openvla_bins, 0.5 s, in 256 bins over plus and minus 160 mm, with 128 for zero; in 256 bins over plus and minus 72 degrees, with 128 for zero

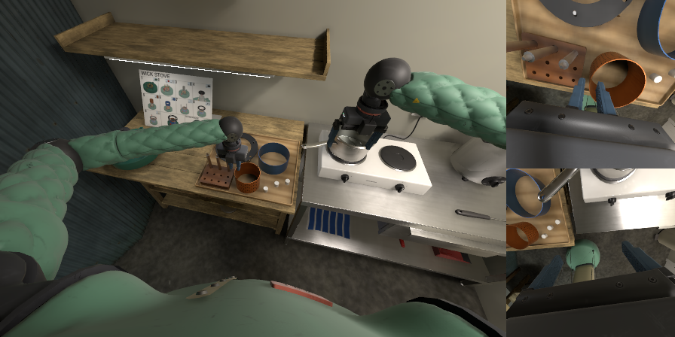R 305 -78 600, 0 60 80, 100 7 -5, 110. L -78 -8 810, 0 60 80, 97 18 -14, 22. Base. Camera 1557, 0 -60 -80

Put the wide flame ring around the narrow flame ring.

128 128 128 128 128 128 255 127 130 130 128 128 128 50 128 128 128
